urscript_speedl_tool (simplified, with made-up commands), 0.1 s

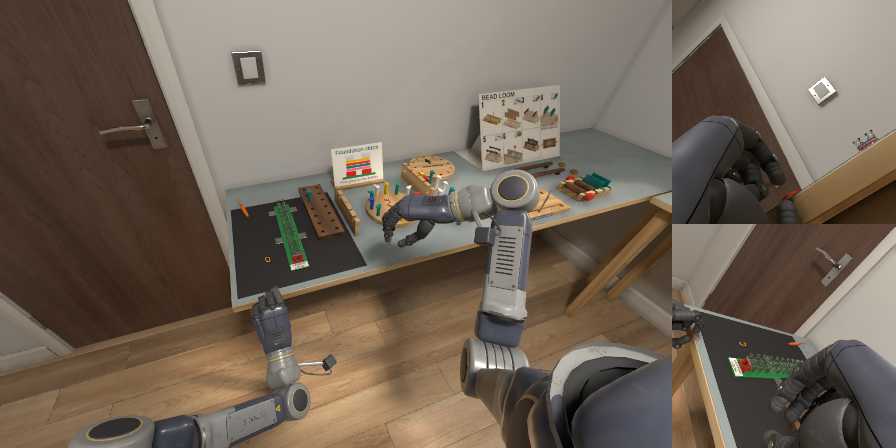R 132 425 444, -32 94 13, -87 -35 34, 14, tips 15 32 124, 21 62 126, 3 62 125, -13 62 122, -27 64 110. L -154 596 419, -31 21 93, 6 98 -20, 6, tips 17 -32 107, 18 -62 108, 6 -44 74, -10 -40 66, -21 -39 59. Base. Camera 597, 0 65 76, 100 0 0

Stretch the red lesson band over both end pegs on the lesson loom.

right: speedl(in_tool([0.000, 0.000, 0.000, 0.00, 0.00, 0.00]), a=5)
right: rq_move(217)
right: set_thumb([0.000, 0.000, 0.000])
right: set_index([0.000, 0.000, 0.000])
right: set_middle([0.000, 0.000, 0.000])
right: set_ring([0.000, 0.000, 0.000])
right: set_little([0.000, 0.000, 0.000])
left: speedl(in_tool([0.000, 0.000, 0.000, 0.00, 0.00, 0.00]), a=5)
left: rq_move(255)
left: set_thumb([0.000, -0.025, 0.000])
left: set_index([0.002, 0.020, 0.001])
left: set_middle([0.000, 0.000, 0.000])
left: set_ring([0.000, 0.000, 0.000])
left: set_little([0.000, 0.000, 0.000])
set_base([0.000, 0.000, 0.00])
